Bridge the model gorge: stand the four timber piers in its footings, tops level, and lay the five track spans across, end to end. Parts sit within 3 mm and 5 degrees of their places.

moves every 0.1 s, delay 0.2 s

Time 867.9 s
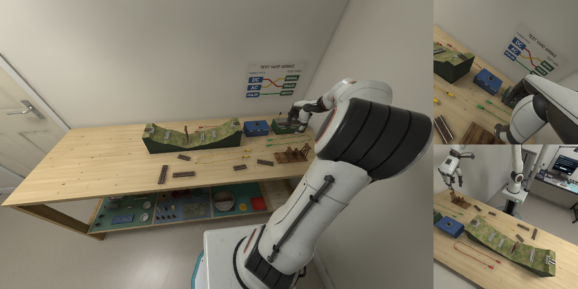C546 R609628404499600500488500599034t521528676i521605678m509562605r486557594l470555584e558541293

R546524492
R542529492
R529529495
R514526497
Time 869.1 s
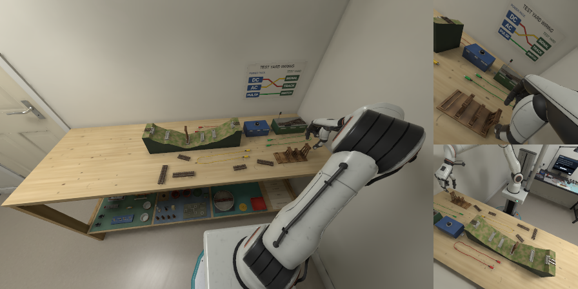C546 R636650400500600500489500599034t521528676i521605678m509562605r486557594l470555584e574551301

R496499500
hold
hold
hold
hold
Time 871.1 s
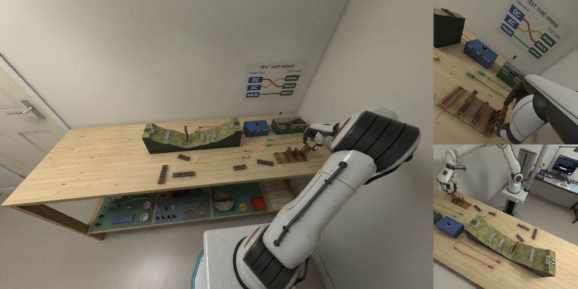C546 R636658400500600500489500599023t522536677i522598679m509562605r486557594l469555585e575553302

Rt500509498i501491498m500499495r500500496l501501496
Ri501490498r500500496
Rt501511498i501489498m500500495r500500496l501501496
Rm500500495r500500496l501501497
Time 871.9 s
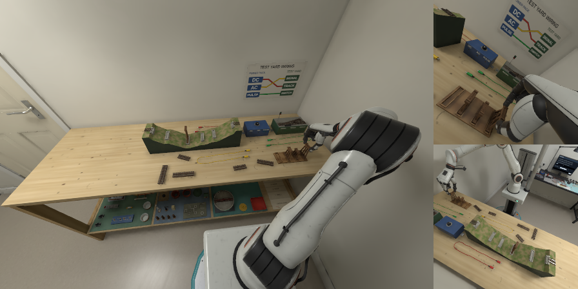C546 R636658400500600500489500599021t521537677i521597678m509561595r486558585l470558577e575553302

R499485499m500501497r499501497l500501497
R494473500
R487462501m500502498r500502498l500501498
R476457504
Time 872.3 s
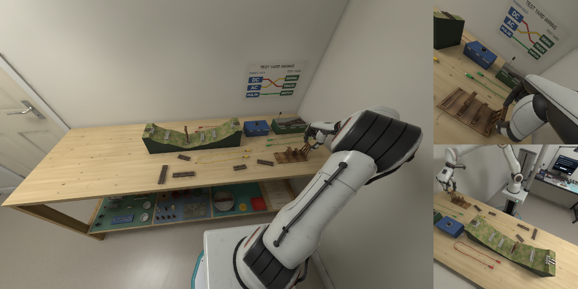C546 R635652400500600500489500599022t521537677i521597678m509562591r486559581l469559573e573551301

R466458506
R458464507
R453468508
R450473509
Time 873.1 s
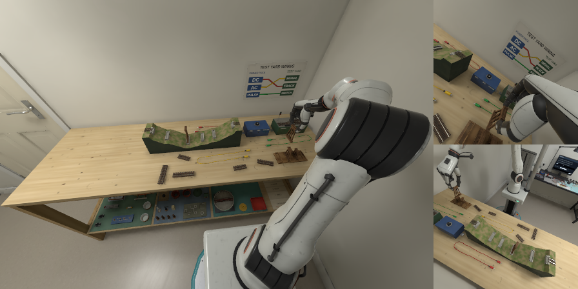C546 R600625407501600500489500599022t521537677i521597678m509564590r486560580l469560572e552539290

R447485510
R446487509
R446489509
R445491510
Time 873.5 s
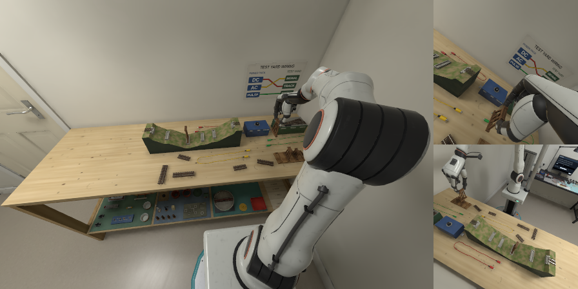C546 R577619411501600500489500599022t521537677i521597678m509564590r486560580l469560572e544536286

R445491510
R445493510
R445494510
R445496510
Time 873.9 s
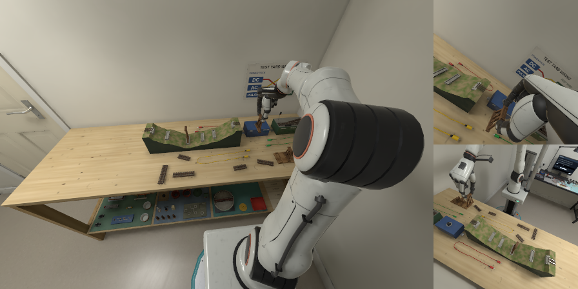C546 R554615416501600499489501599022t521537677i521597678m509564590r486560580l469560572e539535284

R444497510
R444499510
R446501509
R445503509
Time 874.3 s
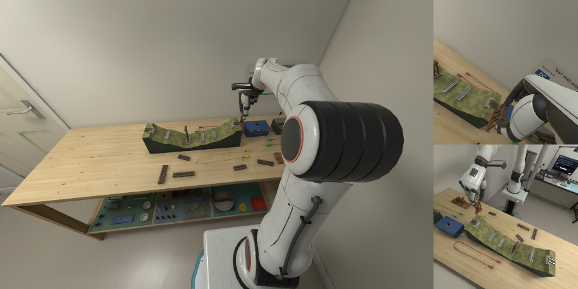C546 R530614421501600499489501599022t521537677i521597678m509564590r486560580l469560572e536536286

R446505510
R446508510
R447510509
R448514509
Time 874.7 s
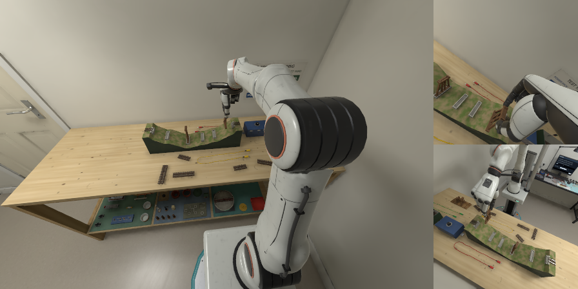C546 R506617425501600499489501599022t521537677i521597678m509564590r486560580l469560572e531538292

R449518509
R453525508
R458532507
R470535505
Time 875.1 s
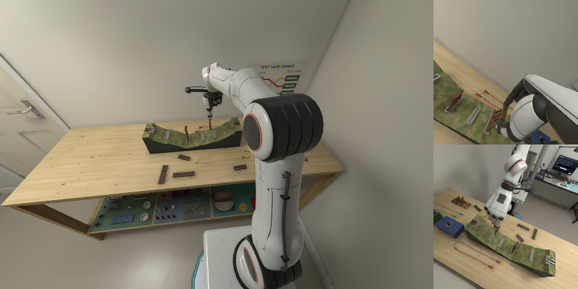C546 R484625430501600499489501599022t521537677i521597678m509564590r486560580l469560572e524542301

R484533503
R495526501
R500519499
R502512499
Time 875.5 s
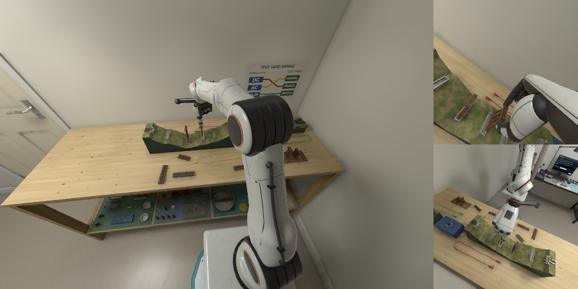C546 R474639431501600499488501599022t521537677i521597678m509564590r486560580l469560572e519546307

hold
hold
hold
hold
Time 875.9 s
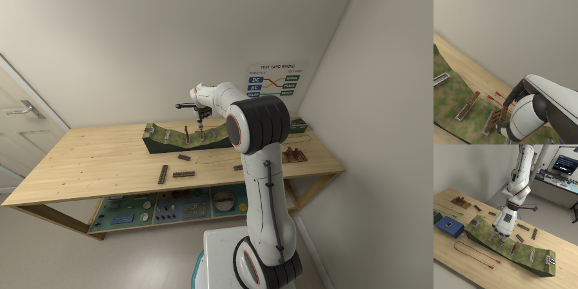C546 R475643432501600500488500599022t521537677i521597678m509564590r486560580l469560572e519546307

hold
R503499499
R504499499
hold
R501499499
hold
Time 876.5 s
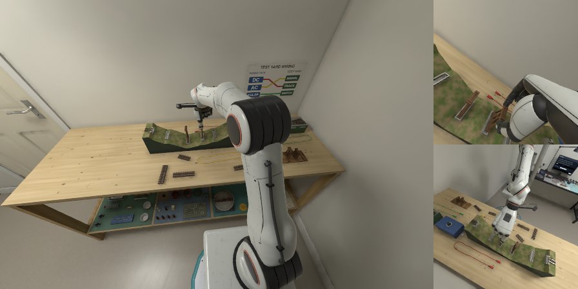C546 R475643432501600500489500599022t521537677i521597678m509564590r486560580l469560572e519546307

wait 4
R501500499
R501502499
R501504499
R501504499499501500500
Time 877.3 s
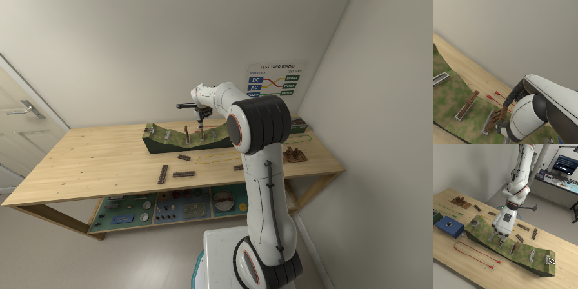C546 R475643432501600500488500599022t521537677i521597678m509564590r486560580l469560572e519546307

R501503499
R501502499500500500500
R501502499
R501502499
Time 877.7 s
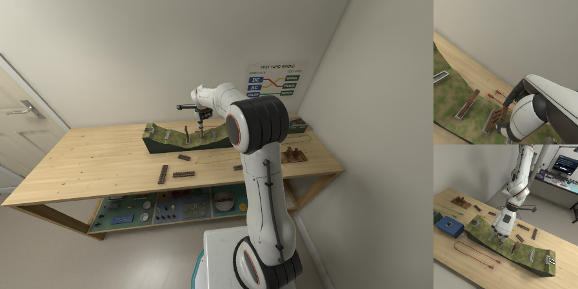C546 R475645431501600499489501599022t521537677i521597678m509564590r486560580l469560572e519546308

R501502499
R501502499
R501502499
R501503499
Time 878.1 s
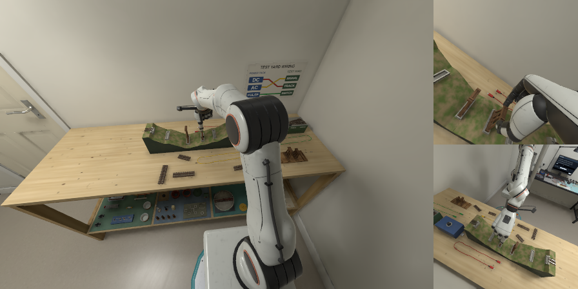C546 R475647431501600499489501599022t521537677i521597678m509564590r486560580l469560572e519547308

R502503499
hold
hold
hold
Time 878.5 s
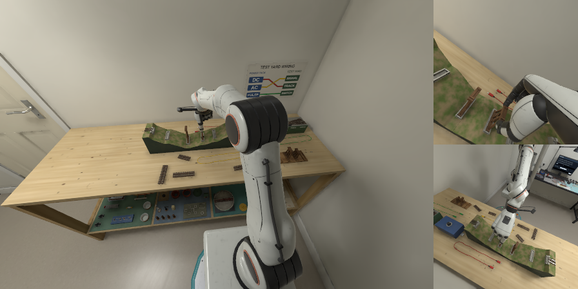C546 R475648432501600499489501599022t521537677i521597678m509564590r486560580l469560572e519547309

Rt500507499i501494499
R501499499t500502500i500499500
Rt500499500i500501500
Rt500499500i500501500
Rt500498500i500502500
Rt500498500i500502500
Rt500497500i500502500
Rt500499500i500499500m500499505r500498503l500499502
R501493499t500495500i500504500m500499508r500497509l501497507
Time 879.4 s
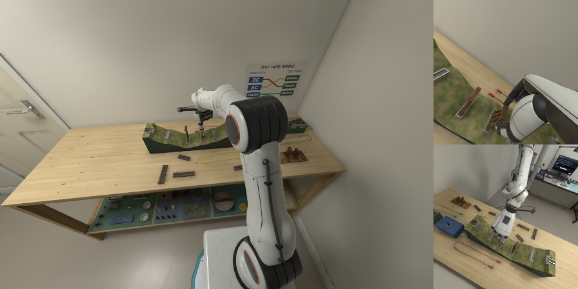C546 R476648431501600499489501599027t521534677i521600678m509564590r486560580l469560572e519547309

R501485499t500495500m500500508r500498508l501498505
R505476498m499500509l502497505
R511471497m499499507r500500503l501498504
R524472494m500500503r500500503l501498504
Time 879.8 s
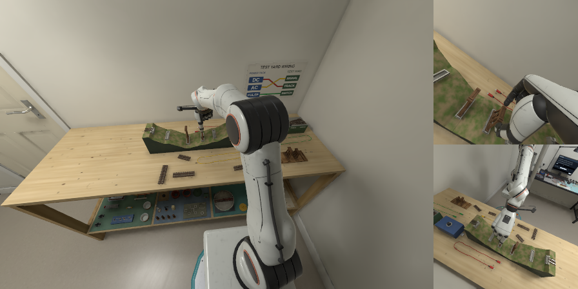C546 R476644431501600499489501599033t521529677i521604678m509563598r486557588l469557578e519546307

R538476489m500500503r500500503
R547482487r500500503l500500502
R551487486
R552492486r500500502l500501502
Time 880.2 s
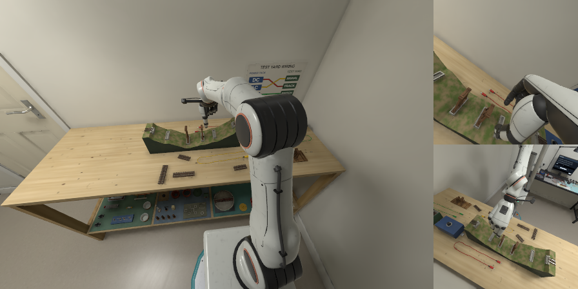C546 R488633428501600500489500599034t521528677i521605678m509562604r486557592l470555582e526541299

R552493486
R552495486
R552497486
R553499486
